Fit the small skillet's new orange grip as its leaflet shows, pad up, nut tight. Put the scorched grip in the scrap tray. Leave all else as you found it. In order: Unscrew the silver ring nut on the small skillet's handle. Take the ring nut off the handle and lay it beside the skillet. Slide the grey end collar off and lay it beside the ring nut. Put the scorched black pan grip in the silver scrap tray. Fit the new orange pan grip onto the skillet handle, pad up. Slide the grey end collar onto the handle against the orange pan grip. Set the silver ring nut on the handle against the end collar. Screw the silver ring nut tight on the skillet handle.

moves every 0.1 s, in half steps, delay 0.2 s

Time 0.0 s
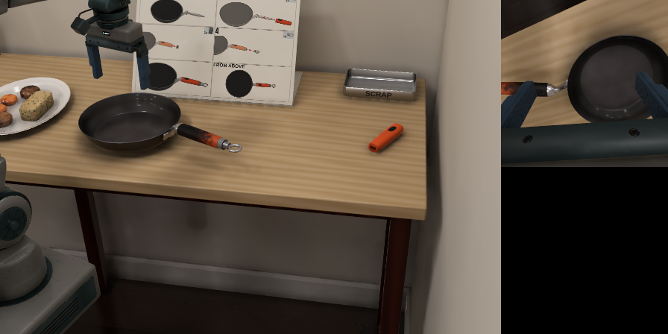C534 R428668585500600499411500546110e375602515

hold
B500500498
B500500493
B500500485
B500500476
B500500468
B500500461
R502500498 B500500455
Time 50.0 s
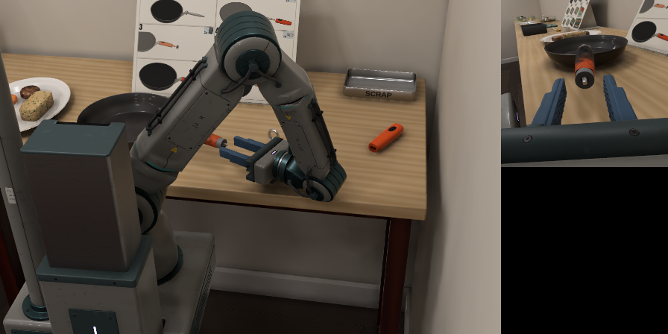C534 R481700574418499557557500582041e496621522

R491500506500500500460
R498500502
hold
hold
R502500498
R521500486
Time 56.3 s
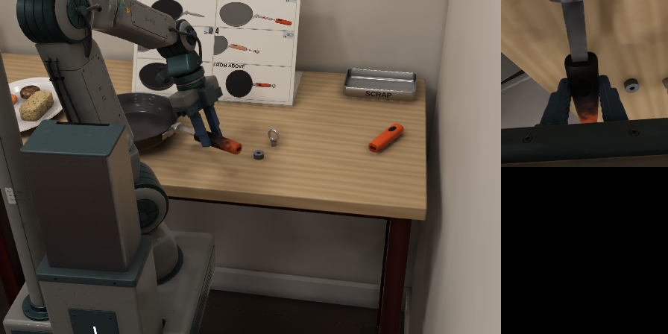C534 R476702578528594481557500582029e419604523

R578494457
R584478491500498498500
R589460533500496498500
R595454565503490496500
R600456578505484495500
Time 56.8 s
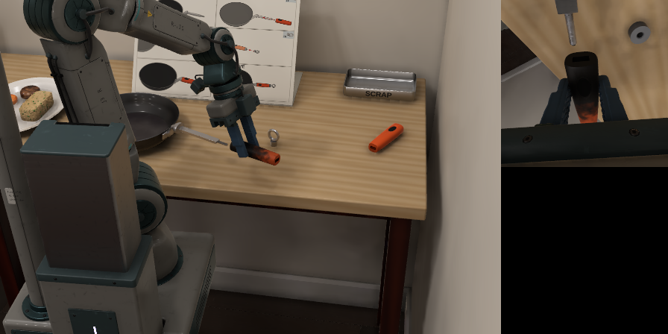C534 R496700568528594481556500583029e424603525

R603460585507480495500
R604464591509480496500
R601472595509478494500
R598480598509478494500
R595490603511478496500e605528536
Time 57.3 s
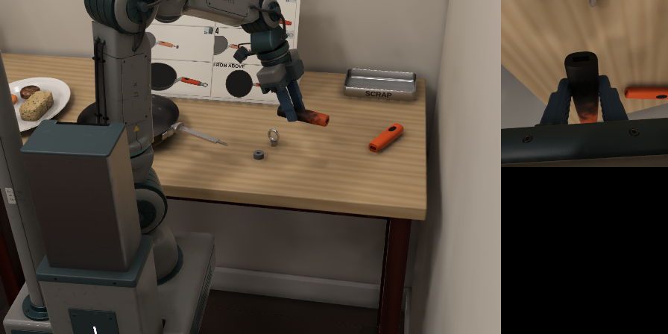C534 R522689587532594489545495589029e447603533

R592498609511478496500
R587504612511476496500
R578506618511476496500
R573512621511478496500
R569518623511478496500e587568565
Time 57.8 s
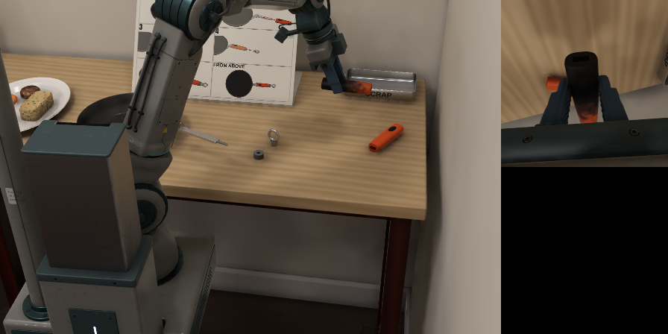C534 R547687614536593504526486596029e474611543

R562528625511478498500e582578568
R556536624511478498500e572588574
R550542621511478498500
R544542613509480498500
R532532590508486500500
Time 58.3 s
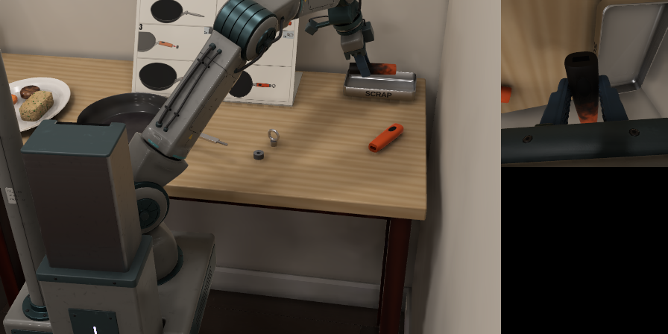C534 R565693645535592518507478597029e496630561

R521524566506490499500
R509510535504494499500
hold
hold
hold
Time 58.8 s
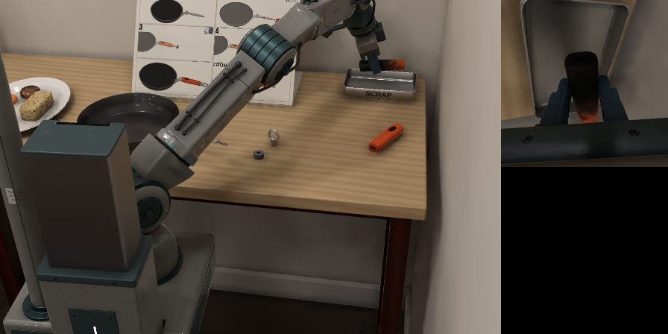C534 R573702665533591527496473596029e503650576

R498524498
R499546496500498500500
R499554496
R498544498
R498528500
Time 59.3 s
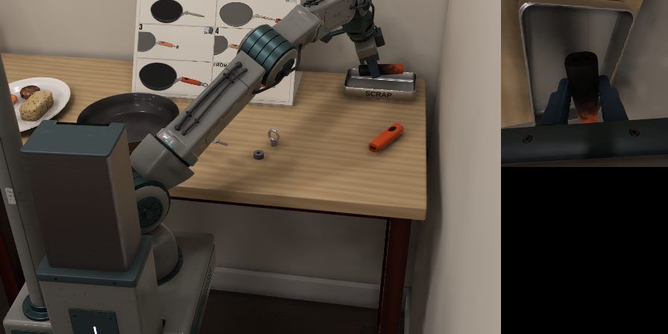C534 R573706665533590528495472596029e504649575

R500514500
R500504500
hold
hold
R500498500500500500513
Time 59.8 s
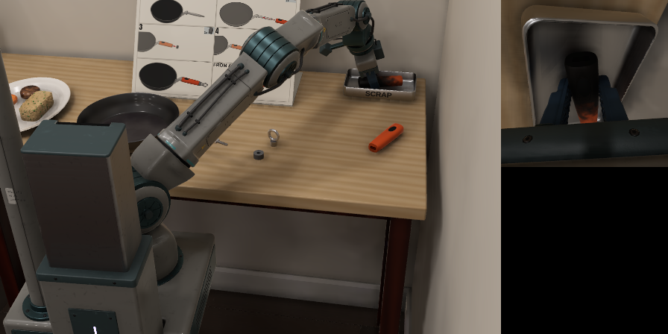C534 R573713664533590528495472596029e505650575

hold
hold
hold
R500496500
R500468500
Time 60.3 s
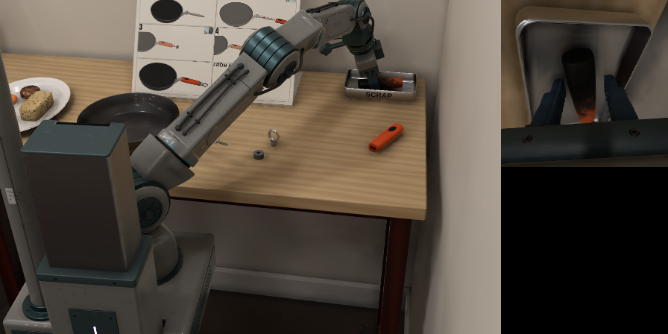C534 R573713664533590528495472596042e505650575

R499436494500506500511
R502418470497530505500
R506420444496556511500e483482505
R507434428495574513500e487488505
R505450419495582515500
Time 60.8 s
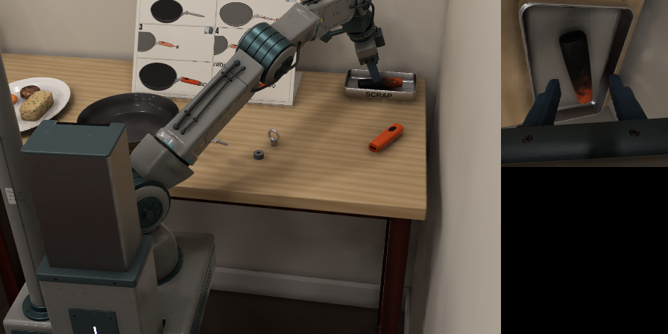C534 R573702662534591524503473596053e503648576

R503468417496586518500
R505480417498588518500
R505490417503588517500
R502498423505586517500
R500504420507586516500
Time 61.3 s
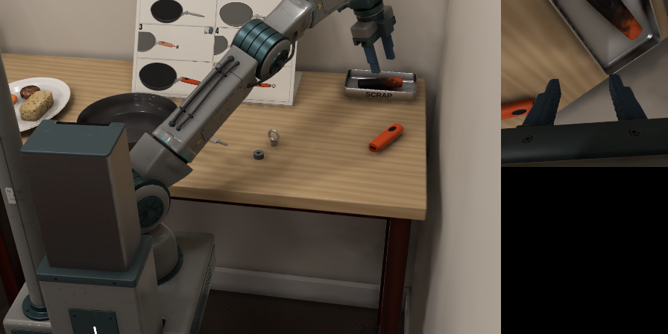C534 R575690641528596498570481569053e501647577

R502512423509586516500
R501520425512586513500
R503530427514586511500e513466437
R505542427514586509500e508460432
R506550432515582507500e501462437
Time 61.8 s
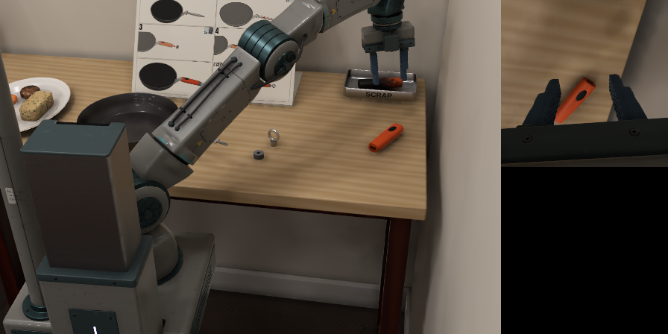C534 R575692621509599491600491498053e504643569

R503552447511564504500e498470453
R501546467508542502500
R501528484504522501500
hold
hold
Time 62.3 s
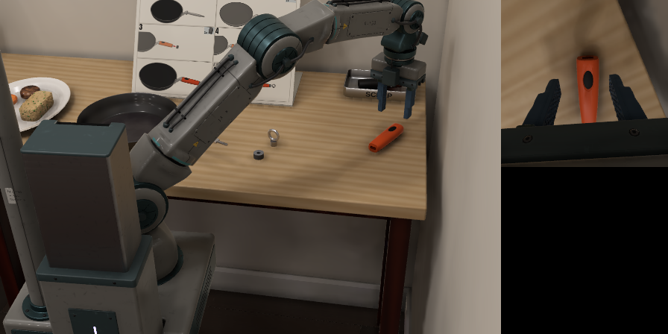C534 R576704606500600499579499439053e505635555

hold
hold
R500522498
R500544498
R500550498
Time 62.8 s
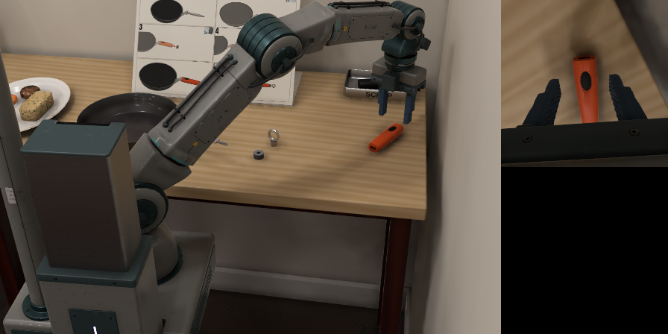C534 R576705606500600500577500437053e505635554

R500542500
R498526500
R500512500500498500460
R500502498500498500460
R500500498500500500460
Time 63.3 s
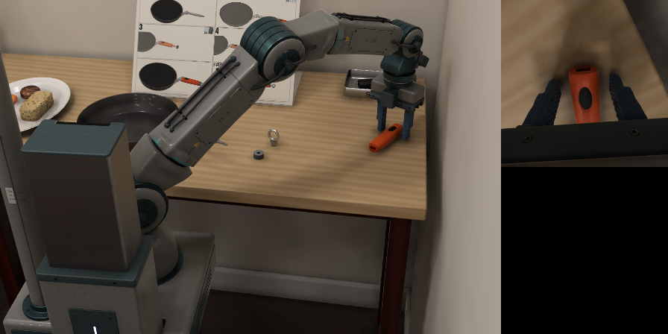C534 R576716605500600500577500437053e506637555

hold
hold
hold
R500500500500500500470
hold
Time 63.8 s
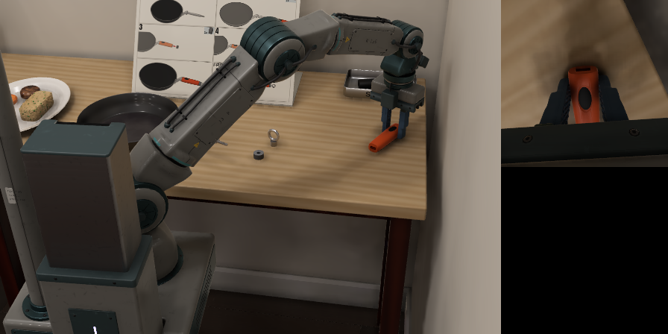C534 R576716605500600500578500437029e506637555

R500494500
R500466500
R492436498500496500500
R468420485500482498500e467456473
R437424469500464500500
R406440452500446500500
